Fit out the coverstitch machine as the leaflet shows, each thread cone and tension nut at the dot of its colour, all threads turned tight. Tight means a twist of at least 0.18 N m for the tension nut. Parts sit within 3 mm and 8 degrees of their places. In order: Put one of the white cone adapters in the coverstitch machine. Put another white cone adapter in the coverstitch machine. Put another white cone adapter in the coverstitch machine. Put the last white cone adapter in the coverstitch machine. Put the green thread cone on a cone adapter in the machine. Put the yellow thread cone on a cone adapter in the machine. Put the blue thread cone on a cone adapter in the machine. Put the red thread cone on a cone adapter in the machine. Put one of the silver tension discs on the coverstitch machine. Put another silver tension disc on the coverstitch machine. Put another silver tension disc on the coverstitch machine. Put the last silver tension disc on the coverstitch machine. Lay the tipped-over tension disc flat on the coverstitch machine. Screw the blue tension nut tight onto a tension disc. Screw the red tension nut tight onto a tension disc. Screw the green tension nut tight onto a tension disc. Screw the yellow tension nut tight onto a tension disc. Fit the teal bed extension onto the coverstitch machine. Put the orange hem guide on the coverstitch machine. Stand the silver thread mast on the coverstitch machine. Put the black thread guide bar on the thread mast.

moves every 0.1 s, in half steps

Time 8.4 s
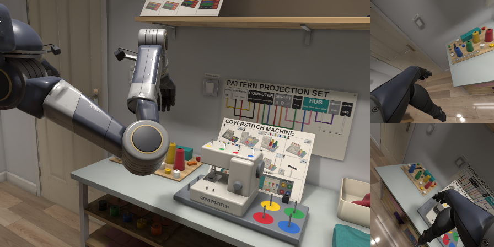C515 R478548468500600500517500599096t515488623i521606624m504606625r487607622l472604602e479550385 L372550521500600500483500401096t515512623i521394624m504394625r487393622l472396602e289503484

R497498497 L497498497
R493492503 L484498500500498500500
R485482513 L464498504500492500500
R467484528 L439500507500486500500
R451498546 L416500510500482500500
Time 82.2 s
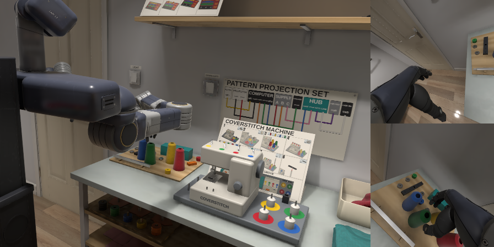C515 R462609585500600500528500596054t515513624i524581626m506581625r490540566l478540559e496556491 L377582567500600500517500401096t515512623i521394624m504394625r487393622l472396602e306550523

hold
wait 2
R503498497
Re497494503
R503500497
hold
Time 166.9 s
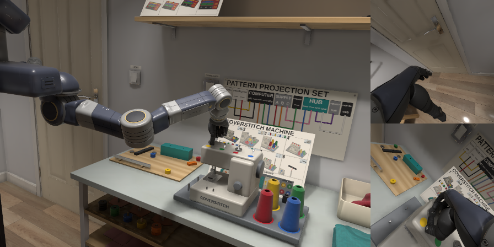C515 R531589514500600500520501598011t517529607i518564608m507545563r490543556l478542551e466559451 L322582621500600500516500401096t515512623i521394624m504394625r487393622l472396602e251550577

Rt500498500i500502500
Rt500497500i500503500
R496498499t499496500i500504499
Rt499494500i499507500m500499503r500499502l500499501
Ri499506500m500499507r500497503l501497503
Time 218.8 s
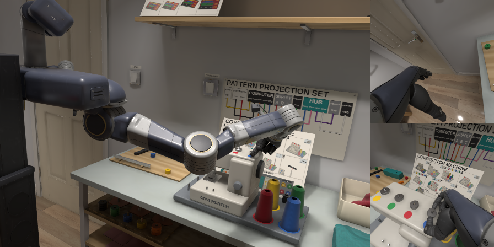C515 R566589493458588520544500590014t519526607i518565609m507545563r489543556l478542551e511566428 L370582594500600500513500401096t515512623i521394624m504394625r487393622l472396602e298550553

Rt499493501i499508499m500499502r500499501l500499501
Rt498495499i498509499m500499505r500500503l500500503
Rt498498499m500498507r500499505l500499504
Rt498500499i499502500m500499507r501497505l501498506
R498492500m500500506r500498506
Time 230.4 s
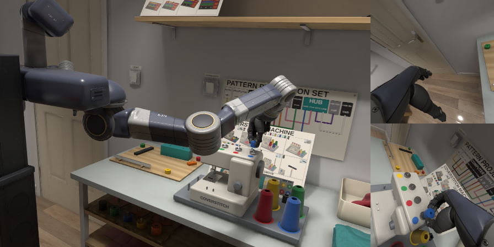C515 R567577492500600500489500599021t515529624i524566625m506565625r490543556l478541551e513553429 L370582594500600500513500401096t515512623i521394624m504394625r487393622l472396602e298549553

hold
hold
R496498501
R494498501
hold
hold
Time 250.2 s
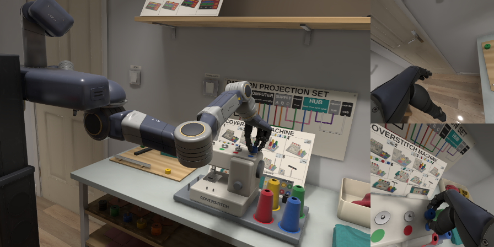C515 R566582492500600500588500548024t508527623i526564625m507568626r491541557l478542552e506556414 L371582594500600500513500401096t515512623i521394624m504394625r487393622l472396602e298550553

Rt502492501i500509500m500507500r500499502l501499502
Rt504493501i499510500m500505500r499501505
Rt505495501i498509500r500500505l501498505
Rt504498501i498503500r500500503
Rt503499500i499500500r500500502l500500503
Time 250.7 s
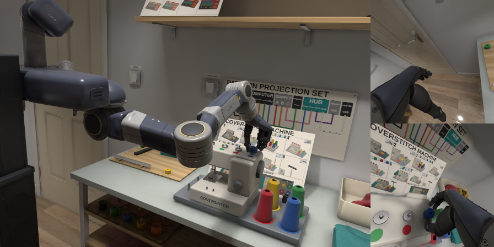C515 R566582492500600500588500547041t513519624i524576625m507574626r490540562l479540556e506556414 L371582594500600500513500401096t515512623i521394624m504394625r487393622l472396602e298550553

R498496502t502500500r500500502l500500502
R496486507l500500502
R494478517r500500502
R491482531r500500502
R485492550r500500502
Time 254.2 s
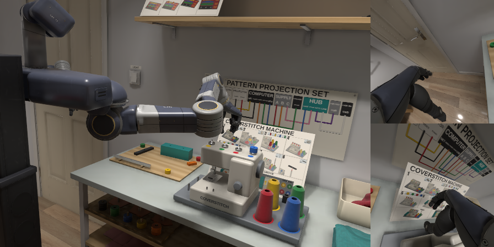C515 R550582546500600500586500551040t515519624i524575625m507574626r490540566l479539560e517549455 L366582593500600500516500401096t515512623i521394624m504394625r487393622l472396602e295550550

R466496560500496500500i500499500
R457504574500492500500
R451512581500488498500m500501500e490498572
R449516583500484498500e486498571
R449522581500482500500
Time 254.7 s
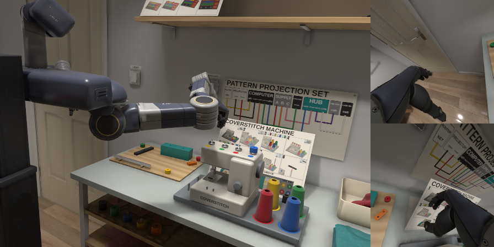C515 R540583564500600500582500557040t515519624i524574625m507574625r490540566l479539560e515548473 L366582593500600500517500401096t515512623i521394624m504394625r487393622l472396602e295550550

R454532580502482500500
R462544578502482500500
R471554576500480500500
R479564569500480498500
R484572562502482498500e474532552
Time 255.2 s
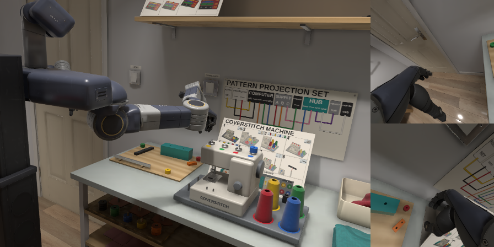C515 R529597588500600499569501572040t515519624i524574625m507574625r490540566l479539560e509556490 L366582593500600500517500401096t515512623i521394624m504394625r487393622l472396602e295550549

R488580553502484500500e472538543
R492582545502486500500e470544544
R494584538502488498500e469542536
R496584526502490498500e473542529
R499566514
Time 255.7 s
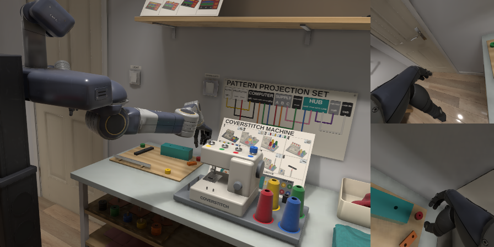C515 R526621601500600500559500581040t515519624i524574625m507574625r490540566l479539560e501566501 L366582593500600500517500401096t515512623i521394624m504394625r487393622l472396602e295550549

R499546504
R500522500
hold
R499498496
hold
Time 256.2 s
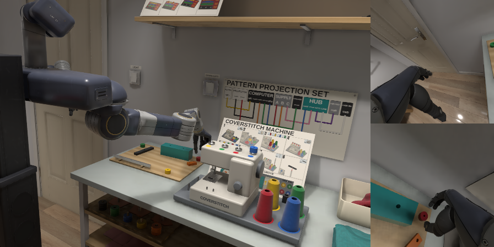C515 R526627602500600500559500581040t515519624i524574625m507574625r490540566l479539560e499569502 L366582593500600500517500401096t515512623i521394624m504394625r487393622l472396602e295550549

hold
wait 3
R501498496
hold
hold
hold
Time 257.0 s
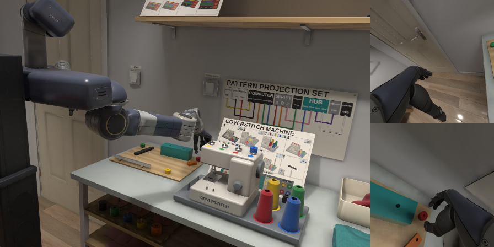C515 R527627602500600500559500581040t515519624i524574625m507574625r490540566l479539560e500569502 L366582593500600500517500401096t515512623i521394624m504394625r487393622l472396602e295550549

R500522498
R500546498t500504500i500496500m500497500
R498552500t500512500i500489500m500489500
R498542500i500489500
R498524498t500510500i500493500m500490500
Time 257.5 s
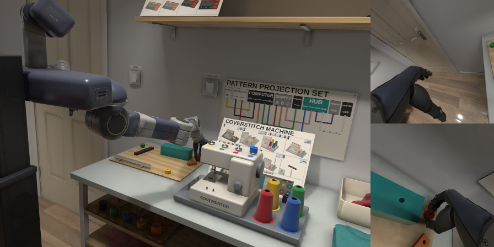C515 R527637602500600500559500581024t515527624i524565625m507566625r490540566l479539560e497574503 L366582593500600500516500401096t515512623i521394624m504394625r487393622l472396602e295550549

Rt501503499i500500499m500500499l500500499
Rt502510497i499497499m499499499r500500498l500500498
Rt502516495i499494498m499495497r500500497l500500497
Rt502514496l501500497
Rt501514496i499490498m500492498r500500497
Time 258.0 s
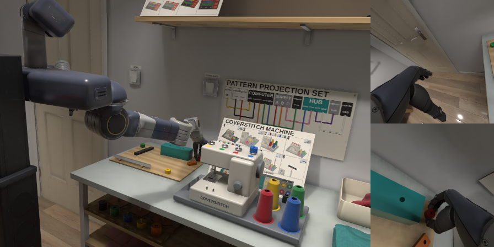C515 R527638602500600500559499581022t515530624i524566625m506566624r491540563l479539557e496575503 L366582593500600500516500401096t515512623i521394624m504394625r487393622l472396602e295550549

Rt501514496r500500497l501501497
hold
R499498496r499500497l500500498
R499480494r499500497l500500498
R500458492500498500500
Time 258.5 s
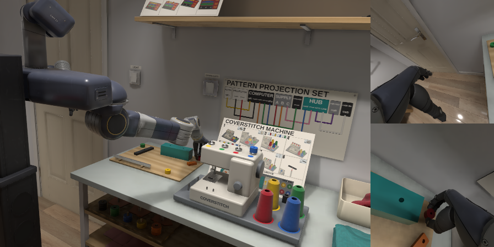C515 R527635602500600500558500581021t515529624i524565626m506565625r490540559l479540553e497574503 L366582593500600500517500401096t515512623i521394624m504394625r487393622l472396602e295550549

R502432482500492500500e527468479
R501416469500486502500t501515496r500501498l500501499e536464465
R501412457500482502500e539468451
R501414451500478500500e538470447
R502416445500476500500i498492497r500502499l500501499
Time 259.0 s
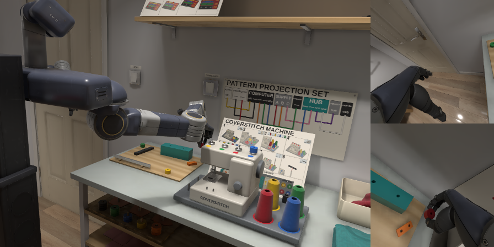C515 R527613592501600501545499589021t514529624i524564626m506565625r490541557l479541552e508566491 L366582593500600500517500401096t515512623i521394624m504394625r487393622l472396602e295550549

R505420442500474500500
R510426435498474502500
R518432430498478502500
R524444429500482500500e519482443
R528454430500484500500
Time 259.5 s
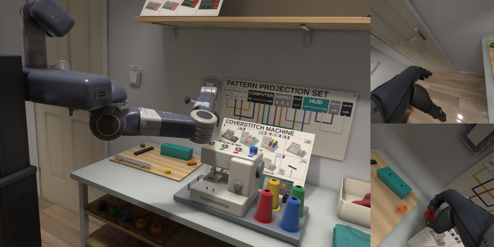C515 R532595574501600500525500597021t514529624i524564625m506565625r490542556l478541551e515561474 L366582593500600500516500401096t515512623i521394624m504394625r487393622l472396602e295550549

R523466444500490502500
R513476462
R504486480
hold
hold
hold
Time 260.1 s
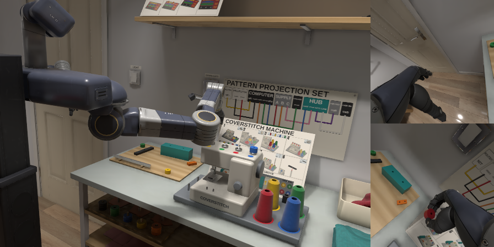C515 R535591567500600500522500597021t514529624i524564625m506565625r490542556l478541551e516559467 L366582593500600500517500401096t515512623i521394624m504394625r487393622l472396602e295550549

B500500499
B500502493
B501504485
B501504483
hold
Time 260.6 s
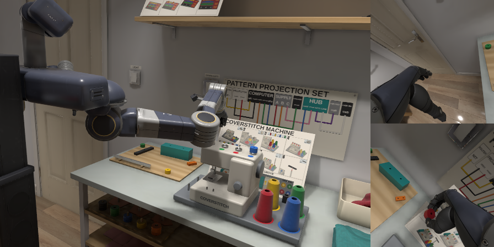C515 R538591562500600500526500596021t514529624i524564625m506565625r490542556l478541551e516559463 L370582595500600500513500401096t515512623i521394624m504394625r487393622l472396602e298550553

hold
hold
hold
hold
hold
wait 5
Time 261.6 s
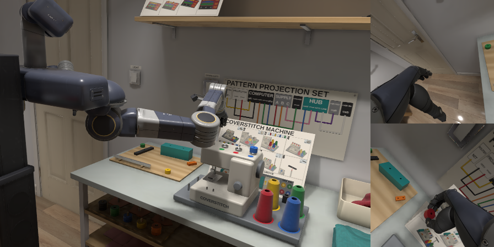C515 R538591562500600500526500597021t514529624i524564625m506565625r490542556l478541551e516559463 L370582594500600500513500401096t515512623i521394624m504394625r487393622l472396602e298550554

R503488478500496500500
R510476457500492500500
R517472432500488500500
R522474411500482500500
R524474401500478500500e498504436
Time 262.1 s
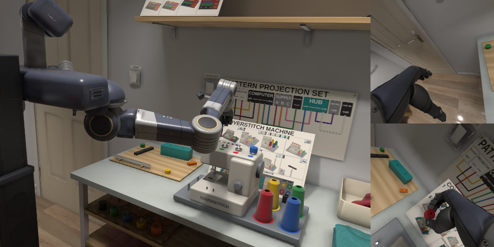C515 R542586548500600500517500599021t514529624i524564625m506565625r490542556l478541551e516560452 L370582594500600500513500401096t515512623i521394624m504394625r487393622l472396602e298550553

R524472401500474500500e495498439
R524472403500472500500e496496454
R524474403500472502500e495494460
R524476401498474502500
R524476401498474500500
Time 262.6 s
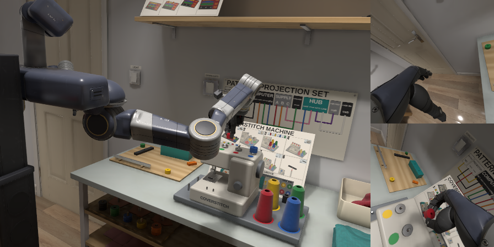C515 R550578518500600500489500599021t514529624i524564625m506565625r490542556l478541551e514559437 L370582595500600500513500401096t515512623i521394624m504394625r487393622l472396602e298550554

R523476405500478500500
R519480414500482500500
R514496436498488500500
R509508461498492500500
R502508482
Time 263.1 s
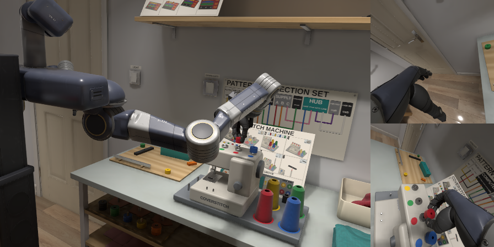C515 R554576500500600500476500597021t514529624i524564625m506565625r490542556l478541551e513559431 L370582594500600500513500401096t515512623i521394624m504394625r487393622l472396602e298550554

hold
hold
hold
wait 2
R496498501
hold
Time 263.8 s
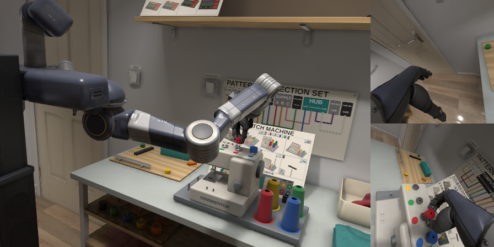C515 R554577500500600500476500597021t514529624i524564625m506565625r490542556l478541551e512559431 L370582594500600500513500401096t515512623i521394624m504394625r487393622l472396602e298550554

hold
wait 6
R498508498e499498496
R499518496
R499520496
R498518498502506500500
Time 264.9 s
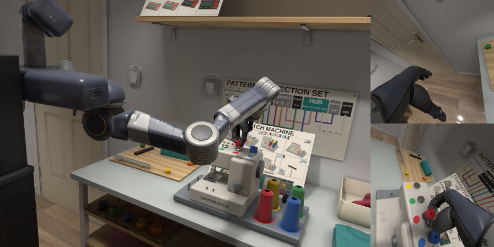C515 R554580500500600500476500597021t514529624i524564625m506565625r490542556l478541551e512561430 L370582594500600500513500401096t515512623i521394624m504394625r487393622l472396602e298550554

R498510500500538500500
R498502500500570500500
R498504500500586500500e473512445
R498504498500590500500t503516495m500493497
R498502498500588500500e482486463
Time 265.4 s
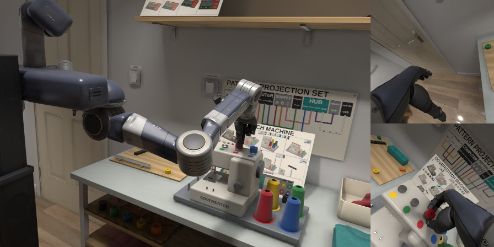C515 R554581500500600500537500593021t514529624i524564625m506565625r490542556l478541551e507564418 L370582594500600500513500401096t515512623i521394624m504394625r487393622l472396602e298550554

R500504498500582500500t503512497i499494499m500495498
R502502500500552500500t501504499i500498499m500498499
R503502503t499499500i500501500m500501500
R507504506t499498500i500502500m500502500
R507502508t500498500i500504501m500504501
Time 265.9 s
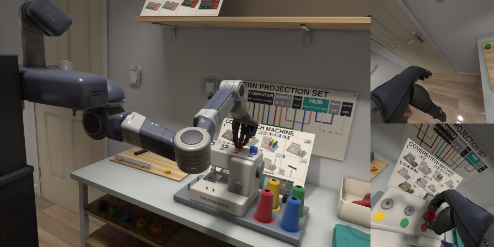C515 R555581500500600500569500572026t513524624i524565625m506565624r490542556l478541551e506561416 L370582594500600500513500401096t515512623i521394624m504394625r487393622l472396602e298550554

R506500510t500498499i500505500m500505500
R506500510t501496499i500507500m500507500r500500503l500500503e506494510
R499500514500498498500t502498500i500506500m500506500r500499504l500499503e505494507
R493500521502494498500t503501500i500505500r500500505l501498506e505498507
R494500525502492500500r500500504l500499503
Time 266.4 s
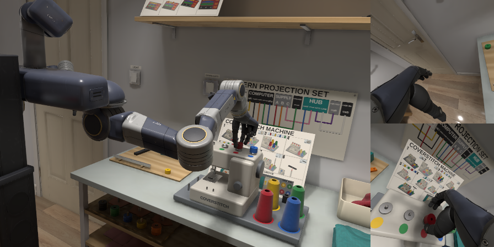C515 R555582504500600500568500573045t513514624i524573625m506574625r490542560l478540554e507559418 L370582594500600500513500401096t515512623i521394624m504394625r487393622l472396602e298550554

R500500527500490500500t504506500i500501500r500500504l500500503
R509498525500490500500t503508500r500500502l500500502
R519498516500492500500t501510499r500500502
R526498504500492498500t499510499
R526498493500492498500t497508499r500499501l500500501
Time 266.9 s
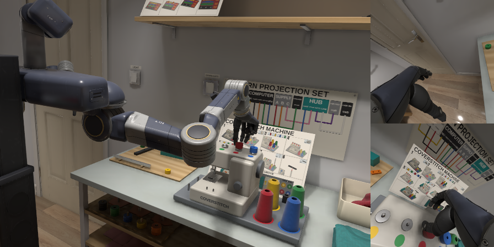C515 R558582509500600500561500579040t521519624i524574625m506574625r490542564l478540558e510559424 L370582595500600500513500401096t515512623i521394624m504394625r487393622l472396602e298550554

R522500482500492498500t494506499r500499501
R516500473500492500500t492501500
R507500467500492500500t491496501r500499501
R497502467500492500500t492491502r500499501l501499501
R483502474500490500500t494486502
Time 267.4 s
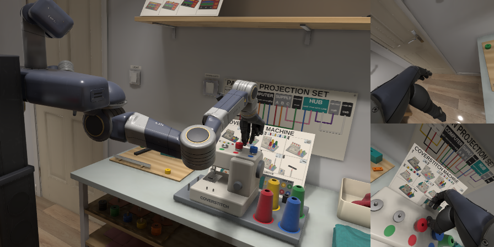C515 R562582504500600500556500583027t512532622i524574625m506574625r490540566l478540559e509561422 L370582595500600500513500401096t515512623i521394624m504394625r487393622l472396602e298550554

R473502482500490500500t498484502
R469500493500492500500t501486501e493498486
R469498503500492500500t504490501e495500493
R473498510500492500500t505495501e501504504
R480498518500492500500t505498501e505498507
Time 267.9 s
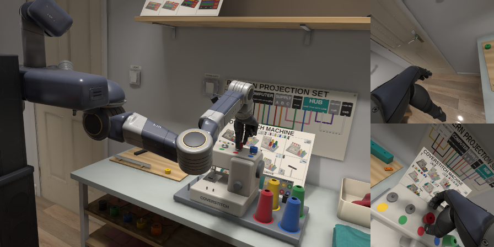C515 R556582502500600500549500587046t511514624i524574625m506574625r490540566l479539560e507562419 L370582594500600500513500401096t515512623i521394624m504394625r487393622l472396602e298550554

R487498522500492500500t504502500e508494512
R495498523500492500500t502506500e510500521
R505498522500492500500t501507499e511496523
R514500520500492500500t500509499e511500525
R522498511500492500500t498510499e509502523
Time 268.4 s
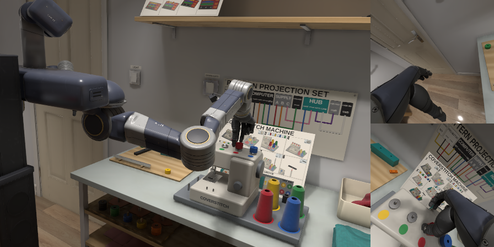C515 R554582509500600500542500591046t519513625i524574625m506574625r490540566l479539560e510562424 L370582594500600500513500401096t515512623i521394624m504394625r487393622l472396602e298550554

R527498500500492498500t495510499e507500516
R527500488500492498500t493507499e503500507
R524500477500490500500t491503500e502496502
R513502468500490500500t491498500
R503502466500492500500t492493501
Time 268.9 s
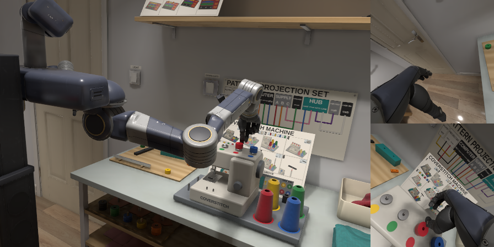C515 R560582508500600500534500594028t515532622i524574625m506574625r490540566l479539560e511561426 L370582595500600500513500401096t515512623i521394624m504394625r487393622l472396602e298550554

R491502467500492500500t495488502
R479502475500492500500t499485502
R472502486500492500500t502486502
R468500495500492500500t505489501
R471498504500492500500t507494501
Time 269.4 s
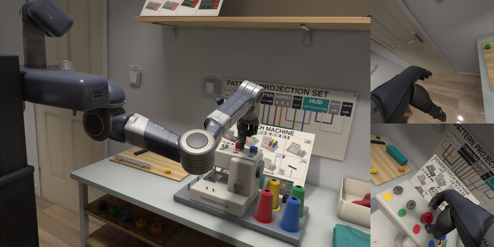C515 R556582503500600500527500596045t509515624i524574625m506574625r490540566l479539560e509564422 L370582594500600500513500401096t515512623i521394624m504394625r487393622l472396602e298550554

R475498511500492500500t507499501
R480500518500492500500t506502500
R487500522500492500500t504504500
R499498522500492500500t502506500
R510498521500492500500t500506500e511488523
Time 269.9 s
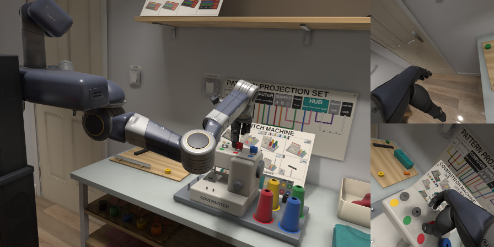C515 R552582507500600500520500598046t518513625i524574625m506574625r490540566l479539560e510564425 L370582594500600500513500401096t515512623i521394624m504394625r487393622l472396602e298550554

R517498516500492500500t498507500
R523498507500492500500t495507499
R526500495500492498500t492506499
R528500486500492498500
R520500474500490500500t489498500
